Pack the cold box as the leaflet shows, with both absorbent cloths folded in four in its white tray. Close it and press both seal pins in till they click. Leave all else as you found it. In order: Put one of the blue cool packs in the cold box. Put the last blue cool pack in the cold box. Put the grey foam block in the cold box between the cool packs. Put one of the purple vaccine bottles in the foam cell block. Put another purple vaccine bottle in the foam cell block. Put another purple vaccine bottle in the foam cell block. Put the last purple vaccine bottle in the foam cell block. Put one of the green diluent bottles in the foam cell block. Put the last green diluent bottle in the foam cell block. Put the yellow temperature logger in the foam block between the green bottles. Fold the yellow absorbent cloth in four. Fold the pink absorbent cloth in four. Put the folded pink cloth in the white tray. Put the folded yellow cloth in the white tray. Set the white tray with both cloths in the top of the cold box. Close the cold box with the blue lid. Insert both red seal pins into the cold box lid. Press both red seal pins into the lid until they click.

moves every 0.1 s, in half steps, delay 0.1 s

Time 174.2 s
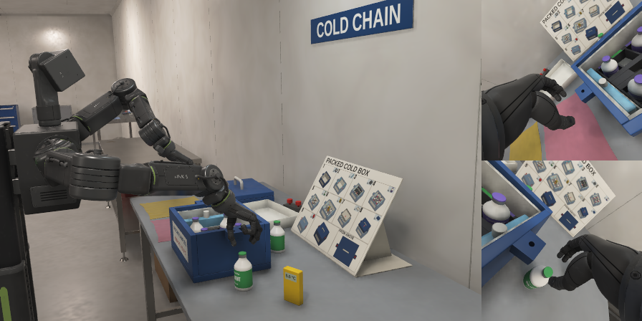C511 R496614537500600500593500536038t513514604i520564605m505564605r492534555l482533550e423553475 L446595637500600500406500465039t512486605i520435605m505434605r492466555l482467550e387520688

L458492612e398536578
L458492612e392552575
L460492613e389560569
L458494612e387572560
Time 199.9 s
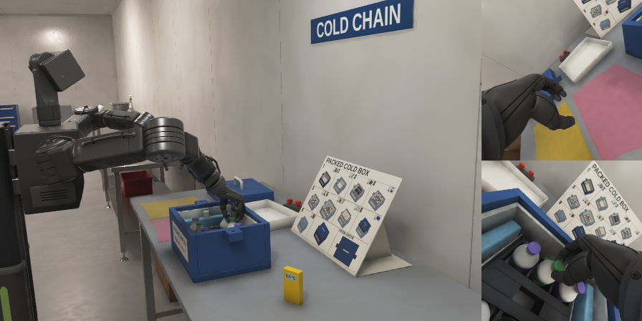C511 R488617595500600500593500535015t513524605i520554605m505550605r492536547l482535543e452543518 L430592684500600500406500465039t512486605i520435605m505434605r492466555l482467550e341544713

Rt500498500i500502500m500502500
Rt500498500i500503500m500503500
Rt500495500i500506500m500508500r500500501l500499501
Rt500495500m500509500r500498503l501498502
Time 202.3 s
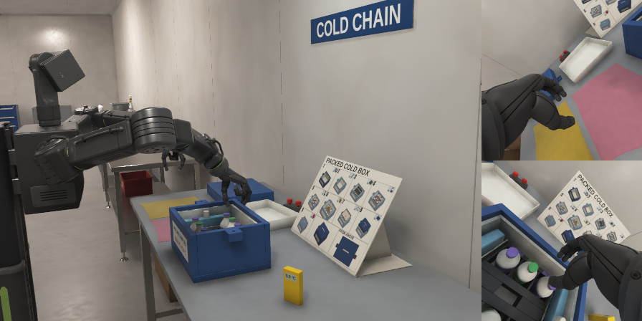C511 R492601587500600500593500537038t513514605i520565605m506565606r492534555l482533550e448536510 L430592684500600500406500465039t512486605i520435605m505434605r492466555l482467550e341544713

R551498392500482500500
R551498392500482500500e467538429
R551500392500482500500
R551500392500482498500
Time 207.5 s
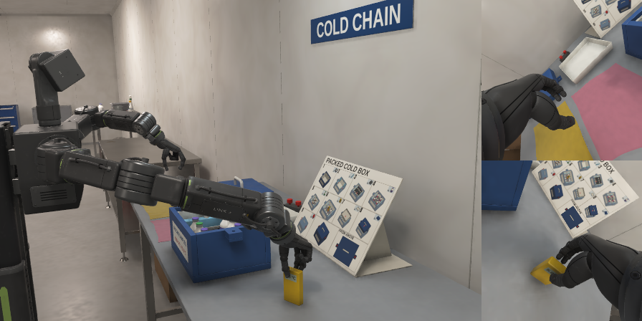C511 R527626516500600500570500572027t513520605i520560605m506559606r492534555l482533550e441562493 L430592684500600500406500465039t512486605i520435605m505434605r492466555l482467550e341544713

Rt500505500i500495500m500494500
Rt500505500i500495500m500494500
Rt500505500i500495500m500494500
Rt500500499i500495500m500499499
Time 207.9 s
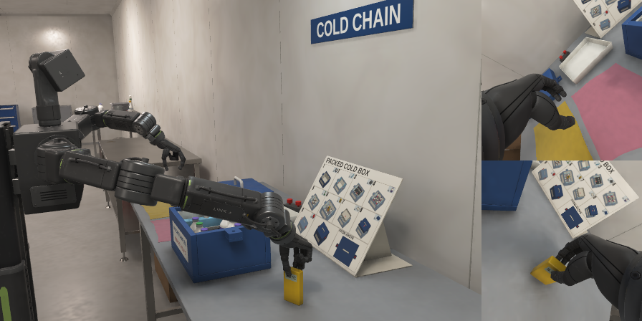C511 R527626516500600500570500572016t513524605i520554605m506553606r492534555l482533550e441562493 L430592684500600500406500465039t512486605i520435605m505434605r492466555l482467550e341544713

Rt500500499i500494500
Rt500510498i499497499m499495498l500500499
Rt501518495i499496498m499491497r500500497l500500498
Rt502523493i498494497m499489496l501500498
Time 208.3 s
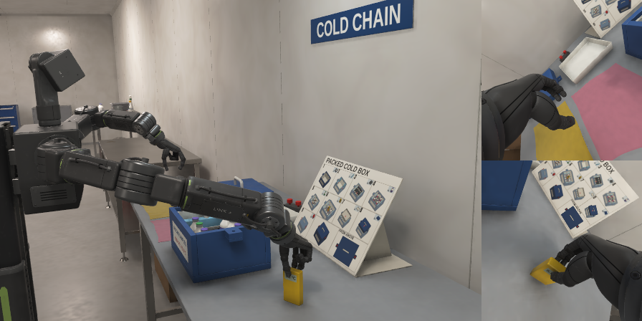C511 R527626516500600500570500572015t513523605i520550606m506552605r492534555l482533550e441562493 L430592684500600500406500465039t512486605i520435605m505434605r492466555l482467550e341544713

Ri499492497l501500498
Rt502520493r500500498l501501498
Ri499491497r500500498
Rr500500498l500500498
hold
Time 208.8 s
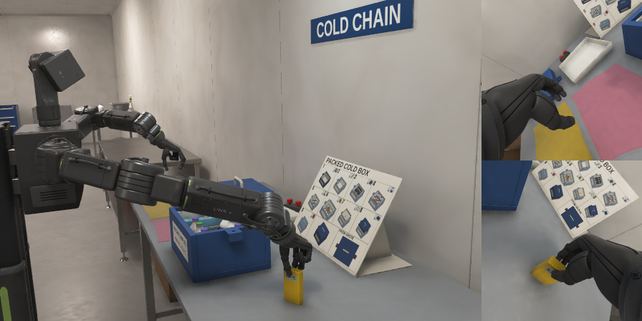C511 R527626516500600500570500572013t513526605i520552605m505551606r492534551l483534547e441562493 L430592684500600500406500465039t512486605i520435605m505434605r492466555l482467550e341544713

Rm500489495r500500498l500500498
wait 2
R496492499r500501498l500501498
R496484501
R496470501
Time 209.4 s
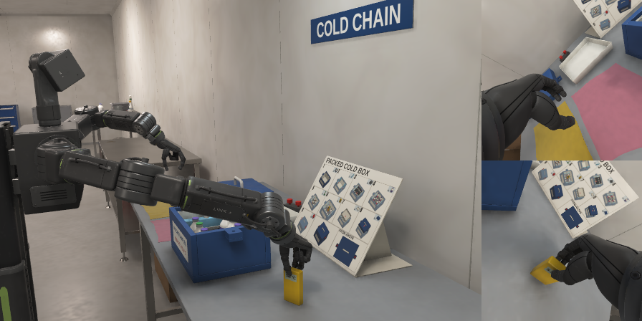C511 R527626516500600500570500572013t513526605i520551605m506551606r492534549l482534544e441562493 L430592684500600500406500465039t512486605i520435605m505434605r492466555l482467550e341544713

R495454503
R495432505r499501499l500501500
R493414507
R490402510
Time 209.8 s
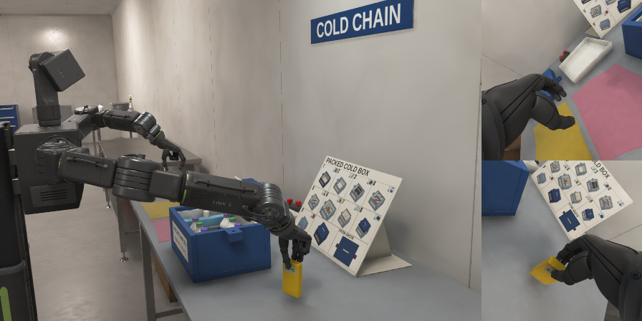C511 R526620516500600500570500572013t513526605i520551605m506551606r492535548l482535543e440559491 L430592684500600500406500465039t512486605i520435605m505434605r492466555l482467550e341544713

R487398514
R479404525e488456488
R471412537e485460485
R462422552
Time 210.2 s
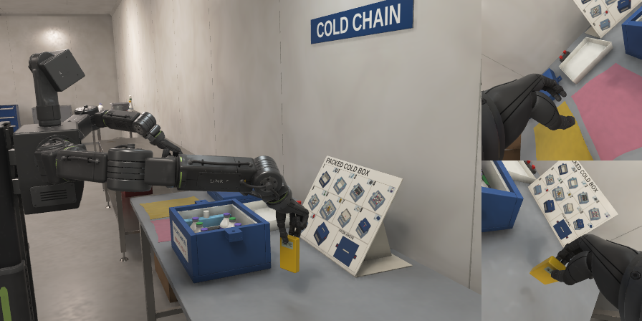C511 R525604519500600500570500572013t513526605i520551605m506551606r491536547l482535543e437552488 L430592684500600500406500465039t512486605i520435605m505434605r492466555l482467550e341544713

R456428561
R451436566
R450444570500504500500
R445460577500508500500
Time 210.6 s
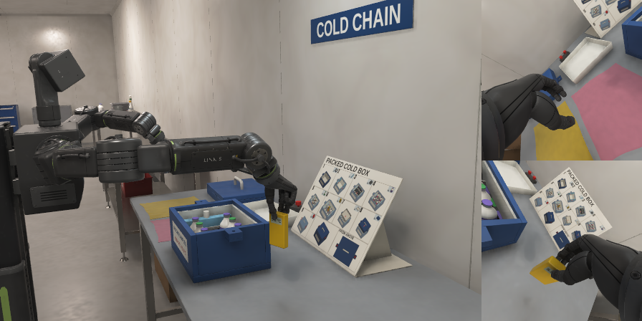C511 R519592528500600500570500572013t513526605i520551605m506551606r491536547l482535543e434547485 L430592684500600500406500465039t512486605i520435605m505434605r492466555l482467550e341544713

R442476581502514500500
R439490584502518500500
R439496586502520500500e498482502
R439498586502520500500
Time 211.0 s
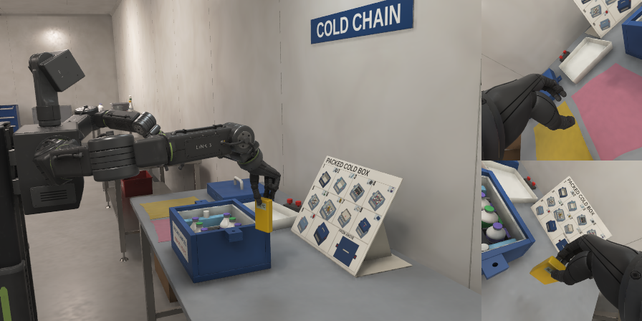C511 R510587541500600500575500567013t513526605i520551605m506551606r491536547l482535543e431546483 L430592684500600500406500465039t512486605i520435605m505434605r492466555l482467550e341544713

R437498586502520502500
R437498586502520502500
R437498586500522500500t501519493m499488494
R439498586500522500500
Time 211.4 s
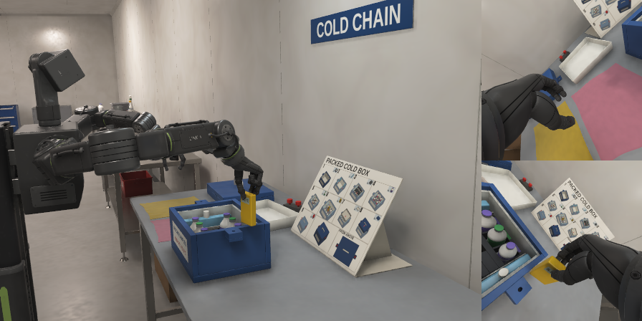C511 R498587557500600500583500556013t513526605i520551605m506551606r491536547l482535543e433542485 L430592684500600500406500465039t512486605i520435605m505434605r492466555l482467550e341544713

R439498586502522500500e529468542
R439498586502520500500
R439498586502520500500
R439500584502520500500
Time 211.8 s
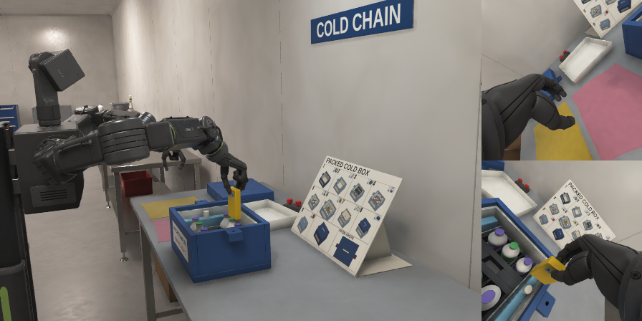C511 R490587570500600500588500547012t513526605i520551605m507551605r491536547l482535543e436538490 L430592684500600500406500465039t512486605i520435605m505434605r492466555l482467550e341543713

R440502582502520500500
R446508573500516502500e531470571
R453514564500510502500
R465526546500506500500
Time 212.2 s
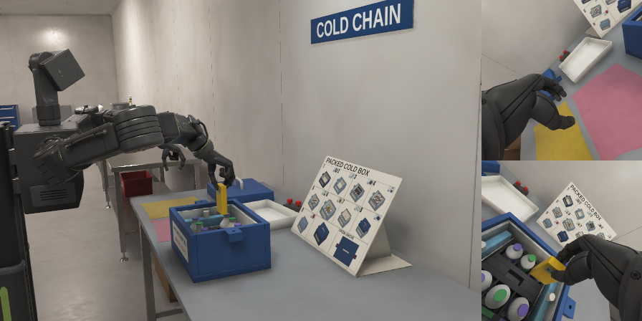C511 R480587584500600500593500536012t513526605i520551605m507551605r491536547l482535543e442533501 L430592684500600500406500465039t512486605i520435605m505434605r492466555l482467550e341543713

R476534532
R485538515
R493532505
R496522499
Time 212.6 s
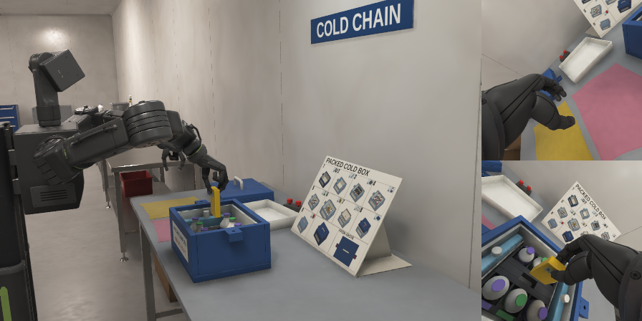C511 R476592590500600500594500534012t513526605i520551605m507551605r491536547l482535543e445532508 L430592684500600500406500465039t512486605i520435605m505434605r492466555l482467550e341544713

hold
hold
hold
hold
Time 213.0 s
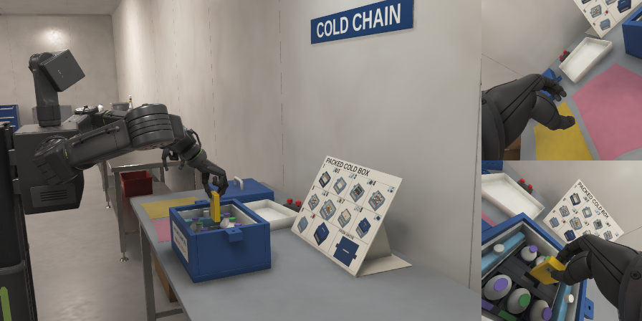C511 R475595591500600500594500534012t513526605i520551605m507551605r491536547l482535543e446534508 L430592684500600500406500465039t512486605i520435605m505434605r492466555l482467550e341544713

hold
hold
R501498496
hold
hold
R498500498
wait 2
R498506500t502519494i499493498m498487494
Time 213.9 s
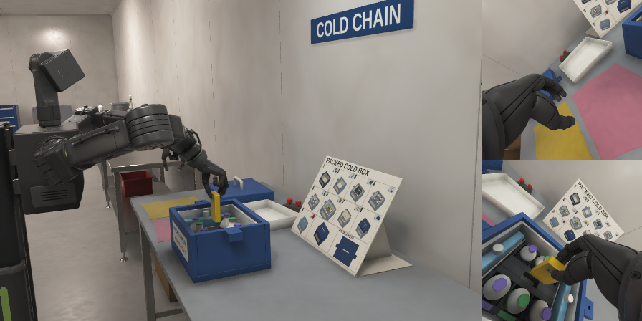C511 R476596590500600500594500534012t513526605i520551605m507551605r491536547l482535543e446534508 L430592684500600500406500465039t512486605i520435605m505434605r492466555l482467550e341544713

R498516500
R498528500
R498538500
R498546500e510516510
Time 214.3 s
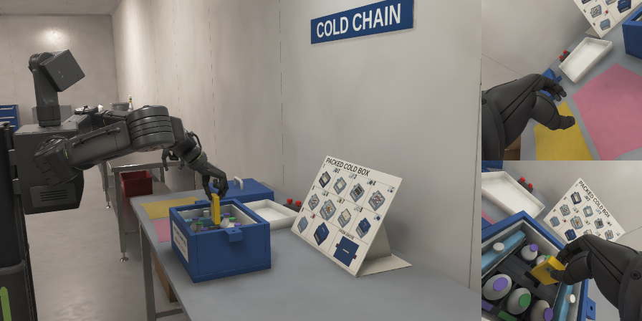C511 R476598590500600500594500534013t514525605i520551605m506550605r491536547l482535543e447535508 L430592684500600500406500465039t512486605i520435605m505434605r492466555l482467550e341544713

R496548497
R498542498
R498536498
R498524500
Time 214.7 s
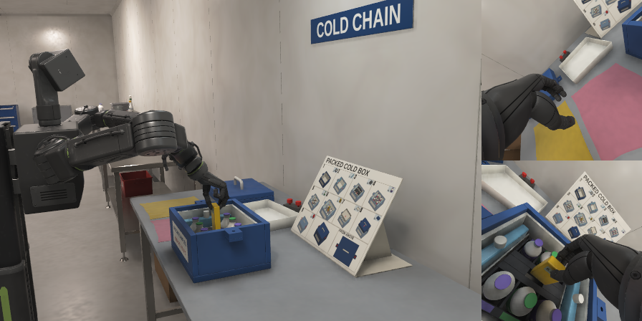C511 R476606590500600500594500534013t514525605i520551606m506550605r491536547l482535543e448538510 L430592684500600500406500465039t512486605i520435605m505434605r492466555l482467550e341543713

R498518500
R498514500
R498514498
R498518498
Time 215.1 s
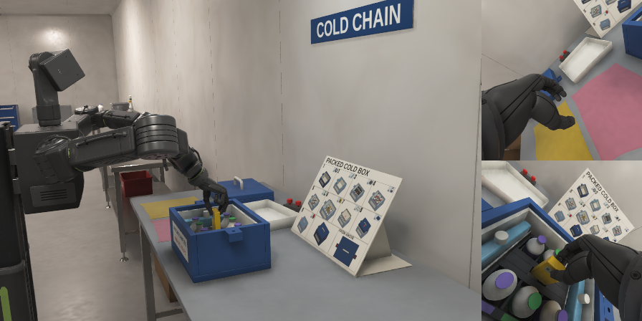C511 R476610591500600500594500534013t514525605i520551606m506550605r491536547l482535543e449540510 L430592684500600500406500465039t512486605i520435605m505434605r492466555l482467550e341543713

R498524498t499519493i499493497m498489494
R498534498
R500540498
R500544498i499495499m500492497
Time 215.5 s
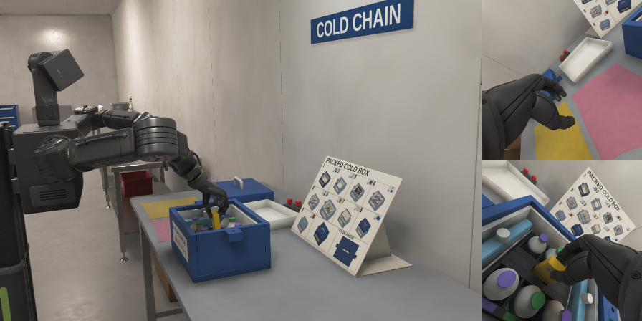C511 R475612591500600500594500534012t514524605i520550605m504548604r491536547l482535543e450542511 L429592684500600500406500465039t512486605i520435605m505434605r492466555l482467550e341543713

R500532498e506514511
R496526497e504510509
R496518497i499493497m501490495
R496514497
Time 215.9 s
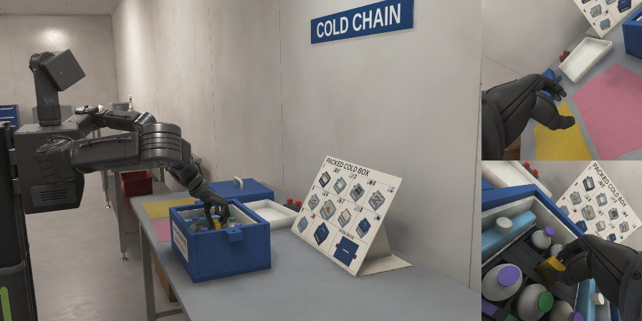C511 R476619591500600500594500534013t513525605i520551605m504550605r491536547l482535543e451545512 L430592684500600500406500465039t512486605i520435605m505434605r492466555l482467550e341543713

R498510498
hold
hold
hold
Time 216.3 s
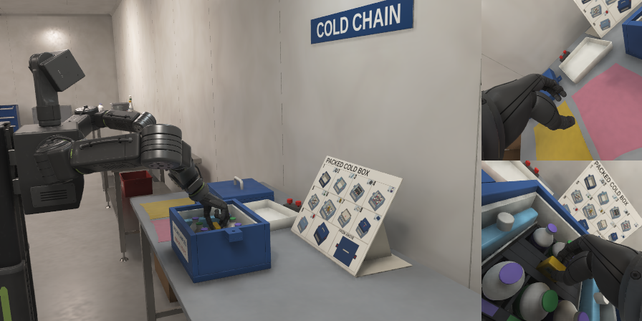C511 R476621591500600500594500534013t513525605i520551605m506550605r491536547l482535543e451546513 L430592684500600500406500465039t512486605i520435605m505434605r492466555l482467550e341544713

Rt500515496i499495499m499491496
Rt500505499i500498500m499497499
Rt500499500i500501500m500501500
Rt500499500
